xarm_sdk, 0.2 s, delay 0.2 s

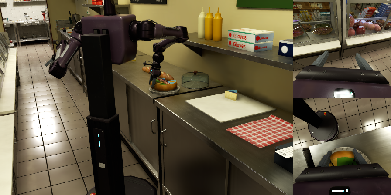R 455 -40 55, -18 21 -96, 75 66 0, 68. L 115 630 251, -43 70 -57, 85 52 0, 89. Base. Camera -1421 -1027 688, 83 46 -33, 47 -88 -5
right.set_servo_cartesian([454.9, -40.3, 55.0, 179.8, -16.2, 131.2])
right.set_gripper_position(522)
left.set_servo_cartesian([114.6, 629.6, 251.0, 179.8, -55.2, 121.5])
left.set_gripper_position(689)
base.move(0.0, 0.0, 0.0)

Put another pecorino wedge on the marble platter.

right.set_servo_cartesian([455.1, -40.5, 54.4, 179.8, -16.2, 131.2])
right.set_gripper_position(614)
left.set_servo_cartesian([114.7, 629.8, 250.9, 179.8, -55.3, 121.5])
